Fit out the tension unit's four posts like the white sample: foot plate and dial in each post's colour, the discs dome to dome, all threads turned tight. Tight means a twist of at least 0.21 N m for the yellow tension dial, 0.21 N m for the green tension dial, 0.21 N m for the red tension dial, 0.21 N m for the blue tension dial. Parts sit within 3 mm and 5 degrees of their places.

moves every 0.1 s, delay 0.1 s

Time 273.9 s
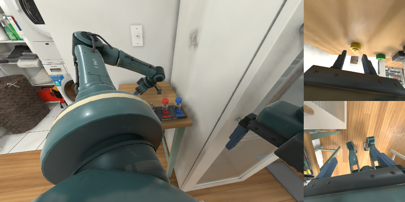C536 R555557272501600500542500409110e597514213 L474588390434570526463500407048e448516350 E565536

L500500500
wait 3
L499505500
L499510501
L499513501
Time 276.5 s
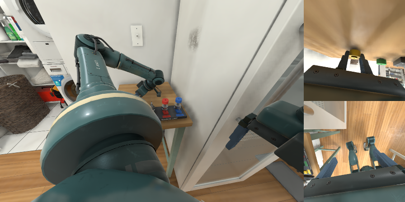C536 R555557272501600500542500409110e597514213 L473592391435571526462500407032e448518351 E565536

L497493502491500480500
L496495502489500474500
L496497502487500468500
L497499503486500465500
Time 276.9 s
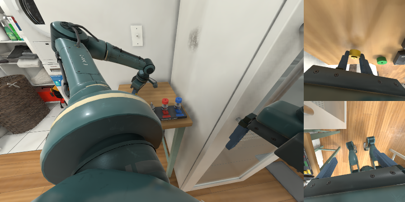C536 R555557272500600500542500409110e597514213 L472590391461591515463499407032e440510343 E565536

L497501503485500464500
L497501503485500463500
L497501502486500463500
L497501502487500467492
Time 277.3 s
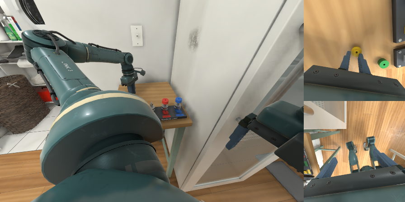C536 R555557272500600500542500409110e597514213 L471590393513599494463499407024e428515334 E565536

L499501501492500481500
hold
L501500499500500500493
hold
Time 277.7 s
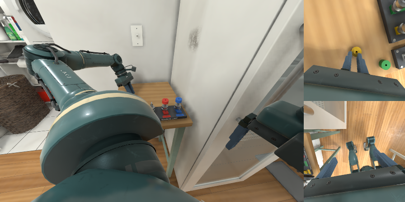C536 R555557272500600500542500409110e597514213 L470590393535592485463499407012e424523333 E565536

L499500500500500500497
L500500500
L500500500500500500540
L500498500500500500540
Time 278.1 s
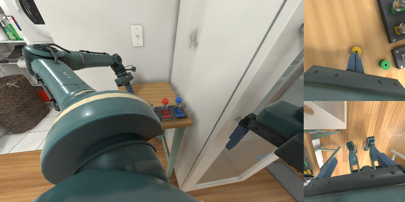C536 R555557272501600500542500409110e597514213 L470590393535592485463499407000e423523333 E565536

L500495500500500500540
L500495500500500500537
hold
hold
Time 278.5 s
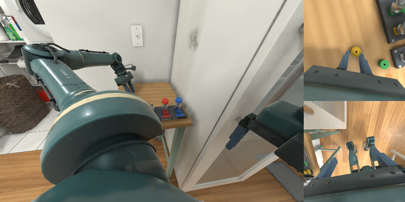C536 R555557272501600500542500409110e597514213 L470589393535592485463500407034e423522333 E565536

hold
hold
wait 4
L502503498497500494500
L504505495495500488500
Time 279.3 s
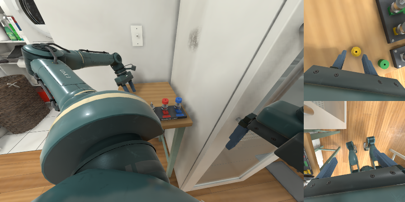C536 R555557272501600500542500409110e597514213 L470589393535592485463499407049e423522332 E565536

L506506495494500485500
L506506495494500485500
L505507497495500488500
L504508498497500491500
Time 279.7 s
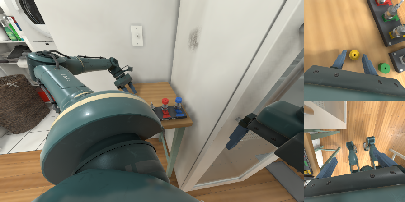C536 R555557272501600500542500409110e597514213 L472591391552583478463499407049e422528333 E565536

L503507498498500495500
L501505499
hold
L499501500
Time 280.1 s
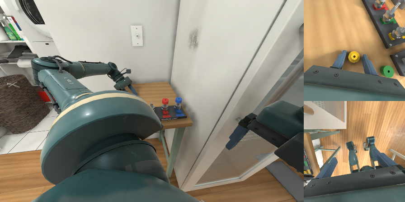C536 R555557272501600500542500409110e597514213 L474594390559577475463499407049e422531334 E565536

L499500500500500500492
hold
hold
hold
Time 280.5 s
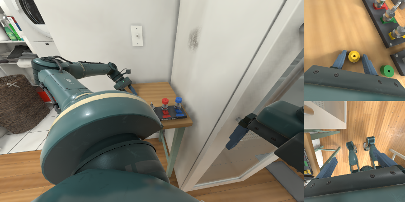C536 R555557272501600500542500409110e597514213 L473594390559577475463499407049e422531334 E565536

hold
hold
L500500500500500500492
hold
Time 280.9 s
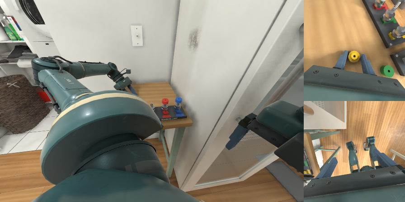C536 R555557272501600500542500409110e597514213 L473594390559577475463499407037e422531334 E565536

L500500500500500500492
hold
hold
hold
L500497500500500500492
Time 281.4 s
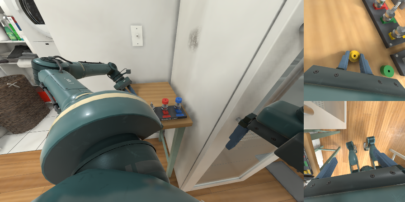C536 R555557272501600500542500409110e597514213 L473594390559577475463499407030e422531334 E565536

L500494500501500501500
L499492500503500506500
L499492501505500511500
L498493502507500517500
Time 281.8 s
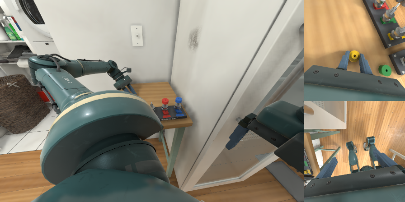C536 R555557272501600500542499409110e597514213 L473592390555581478463499407030e422530333 E565536

L497495502508500522500
L495497502510500527500
L495499502512500530500
L495500502513501531500
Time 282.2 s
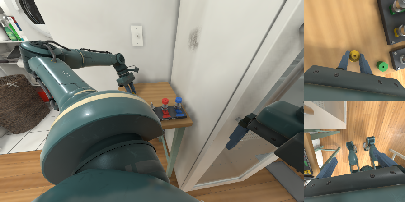C536 R555557272501600500542499409110e597514213 L471590391524596489463499407030e424521332 E565536

L495501503513501531500
L495501503513500531500
L495501503512500531500
L494501503512500531500
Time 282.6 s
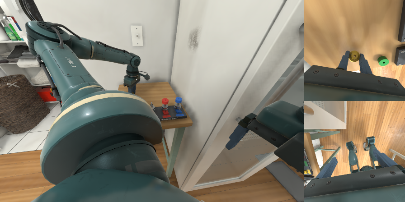C536 R555557272501600500542499409110e597514213 L469590392480598508462500407030e432510335 E565536

L494502503513500530500
L494502503512500528500
L495502502510500525500
L496503502508500520500
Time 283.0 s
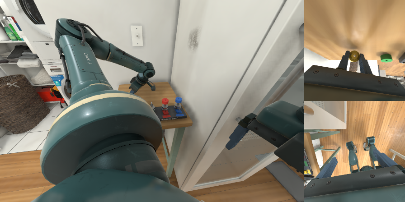C536 R555557272501600500542499409110e597514213 L467591393442578523462500407030e443509344 E565536

L497504501506500515500
L498504501504500508500
L499505500
L500504500500500501500
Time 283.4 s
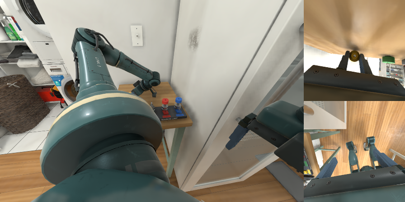C536 R555557272501600500542499409110e597514213 L466592394429564529462500407030e449514350 E565536

L500504500
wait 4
L500501500
hold
L500501500500500500519
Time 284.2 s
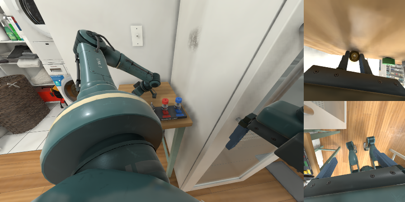C536 R555557272501600500542500409110e597514213 L466593394429564529462500407030e450515351 E565536

hold
hold
hold
hold
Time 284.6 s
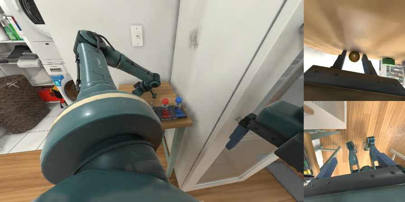C536 R555557272501600500542500409110e597514213 L466594394429564529462500407049e450515351 E565536

hold
L500499500500500499500
L500497500498500495500
L500496500496500490500
L500494500493500483500
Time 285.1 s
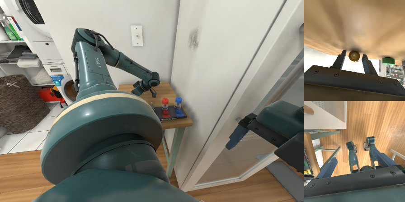C536 R555557272501600500542500409110e597514213 L466593394432568528462500407049e449514350 E565536

L501494500490500476500
L501495500488500471500
L501497500487500468500
L501498500487500466500
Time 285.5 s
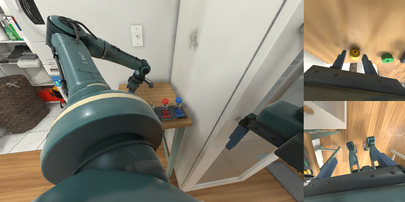C536 R555557272500600500542500409110e597514213 L466591394460590516462499407049e440507341 E565536

L501499500486499464500
L501500500485500464500
L501500500485500465500
L502501499486500466500
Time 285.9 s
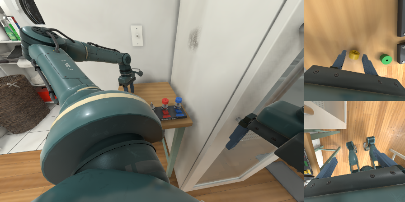C536 R555557272500600500542500409110e597514213 L466591394509599496463499407049e428513333 E565536

L501502499488500468500
L501503500490500473500
L501504500491501479500
L501505500494501486500
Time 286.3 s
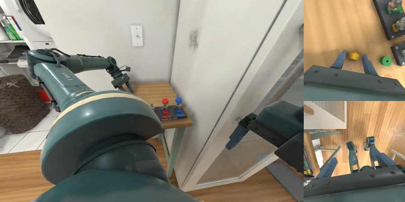C536 R555557272501600500542500409110e597514213 L467592394550584480463499407049e423526333 E565536

L500505500496500491500
L499504499e498511500
L499503499e497509498
L500502500500500500500
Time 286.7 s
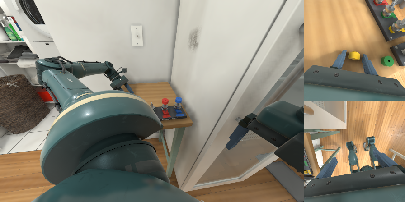C536 R555557272501600500542500409110e597514213 L467594393559577475463499407049e423532335 E565536

L500501500
hold
hold
hold
L500500500500500500492
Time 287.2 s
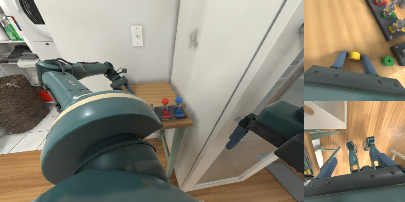C536 R555557272501600500542500409110e597514213 L467594393559577475463499407049e422533335 E565536

hold
L500500500500500500492
L500500500500500500492
L500500500500500500492
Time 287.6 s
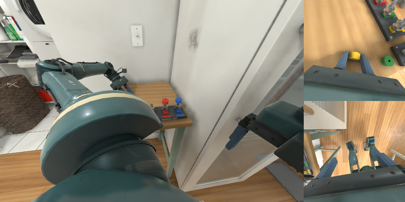C536 R555557272501600500542500409110e597514213 L467594393559577475463499407033e422533335 E565536

L500500500500500500492
hold
hold
L500500500500500500492
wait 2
L500496500
L500493500501500501500
L499493501502500506500
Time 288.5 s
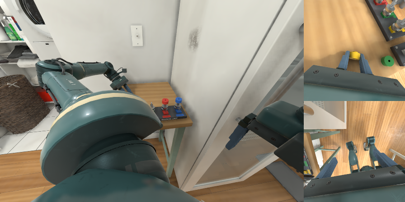C536 R555557272501600500542499409110e597514213 L467594393559577475463499407030e422533335 E565536

L499495501504500511500
L499496500507500517500
L499496500509500522500
L499497500511500527500
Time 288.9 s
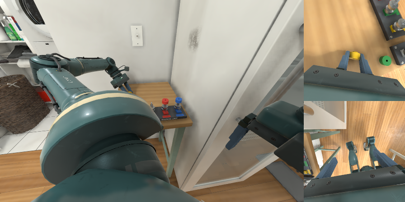C536 R555557272501600500542499409110e597514213 L466591394547586480463499407030e422528333 E565536

L499499501512500530500
L499499501513500531500
L499499501513500531500
L498499500512500531500
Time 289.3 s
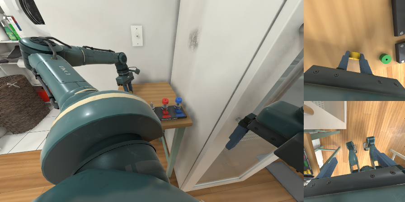C536 R555557272501600500542499409110e597514213 L466590394507600496463499407030e426517333 E565536

L498499500512500531500
L499500501513500531500
L499500501513500530500
L499501501511500528500
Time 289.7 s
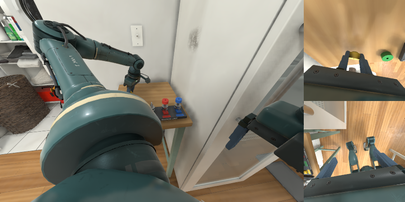C536 R555557272501600500542499409110e597514213 L465590394463592514462499407030e435509338 E565536

L499501500510500525500
L499503500508500520500
L500505500506500515500
L500508500503500508500
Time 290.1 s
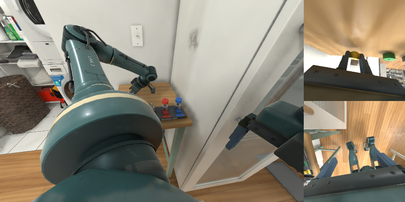C536 R555557272501600500542499409110e597514213 L465590394434570527462500407030e445513347 E565536

L500509500501500503500
L499506500
L499504500
L500502500
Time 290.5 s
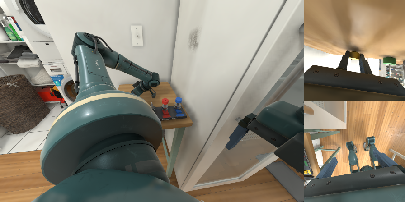C536 R555557272501600500542500409110e597514213 L465593394429564529462499407030e448517351 E565536

hold
hold
hold
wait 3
L500500500500500500516
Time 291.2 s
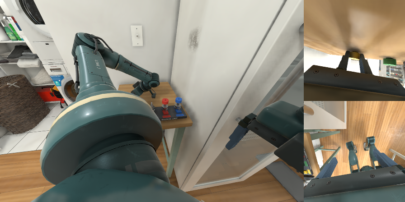C536 R555557272501600500542500409110e597514213 L465594394429564529462499407030e448517351 E565536

hold
hold
hold
hold
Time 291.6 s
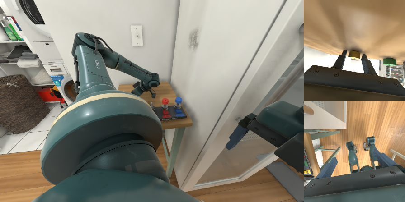C536 R555557272501600500542500409110e597514213 L465594394429564529462499407046e448517351 E565536

L500499500499500497500
L500498500497500492500
L500497500494500485500
L501497500491500478500
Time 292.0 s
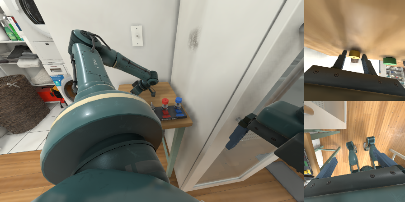C536 R555557272501600500542500409110e597514213 L465593394434570527462500407046e446515349 E565536

L501497500489500473500
L501499499488500470500
L502501499488500470500
L502502500489500471500
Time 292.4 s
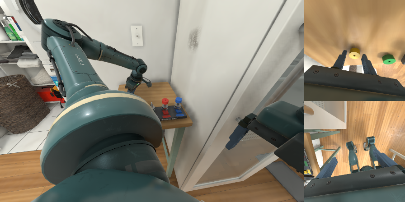C536 R555557272500600500542500409110e597514213 L465593394466593513462500407046e437509340 E565536

L501503500491500476500
L501504500493500482500
L501504499495500490500
L501504499497500495500
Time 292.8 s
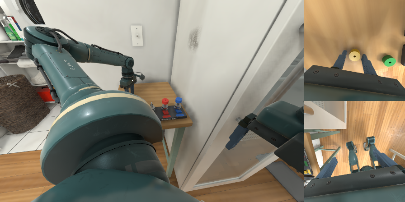C536 R555557272500600500542500409110e597514213 L466594394497600501463500407046e429513334 E565536

hold
L500501500
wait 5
L500500500500500500492
hold
